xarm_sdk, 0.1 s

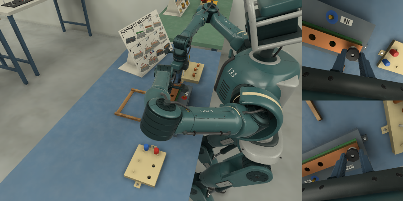R 354 -130 101, 0 0 -100, -18 -98 0, 31. L 354 130 101, -1 0 -100, -13 99 0, 31. Base. Camera 184 724 736, 26 -69 -68, -94 -35 -1
right.set_servo_cartesian([354.3, -129.8, 101.4, 179.9, 0.1, -10.3])
right.set_gripper_position(238)
left.set_servo_cartesian([353.8, 130.3, 100.9, 179.8, -0.6, -172.6])
left.set_gripper_position(240)
base.move(0.0, 0.0, 0.0)

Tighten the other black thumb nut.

right.set_servo_cartesian([354.0, -128.9, 101.4, 179.9, 0.1, -37.3])
right.set_gripper_position(0)
left.set_servo_cartesian([353.7, 130.5, 101.0, 180.2, -0.3, -201.6])
left.set_gripper_position(0)
